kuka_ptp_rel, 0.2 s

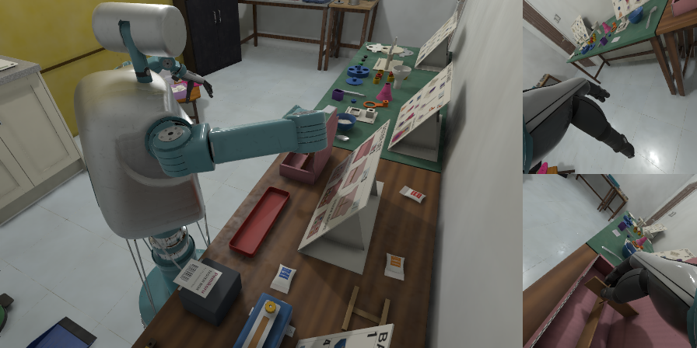R joints 105 27 -117 95 55 -37 60, 574 -62 85, 7 2 -100, 85 52 7, 0, tips 15 41 124, 21 54 125, 4 55 125. L joints -36 56 54 133 66 -73 15, 348 448 138, 0 0 -100, -100 0 0, 96, tips 15 12 123, 21 -106 124, 4 -106 125. Torso joints 288. Base. Camera -34 -829 772, 37 67 -65, 87 -50 -2

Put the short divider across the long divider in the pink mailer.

R: PTP_REL {A1 -0.72, A2 -0.10, A3 0.05, A4 -0.32, A5 -0.79, A6 0.15, A7 0.30}
